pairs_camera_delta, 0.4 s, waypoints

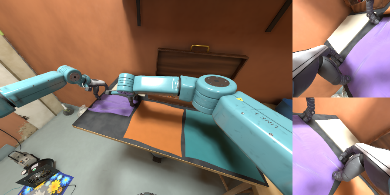R -75 24 578, -1 74 67, 15 -66 73, 44, tips 15 20 124, 21 75 125, 4 81 125. L -273 -14 618, 0 74 67, -42 61 -67, 50, tips 15 -15 124, 21 -81 125, 4 -79 125. Base. Head -3 43. Camera 426, 0 -73 -68

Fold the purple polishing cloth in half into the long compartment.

R: position x=+0 y=+2 z=+2 rotation rx=-0.1 ry=+0.0 rz=-0.1 grip=+1 thumb thumb_x=+0 thumb_y=-1 thumb_z=+0 index index_x=+0 index_y=-1 index_z=+0 middle middle_x=+0 middle_y=-1 middle_z=+0 | L: position x=-1 y=-1 z=-5 rotation rx=+1.4 ry=+0.0 rz=+0.0 grip=+17 thumb thumb_x=+0 thumb_y=+9 thumb_z=+0 index index_x=+0 index_y=-6 index_z=+0 middle middle_x=+0 middle_y=-9 middle_z=+0 | base forward=+0 left=+0 turn_left=+0.0 | head pan=+0.0 tilt=-0.1
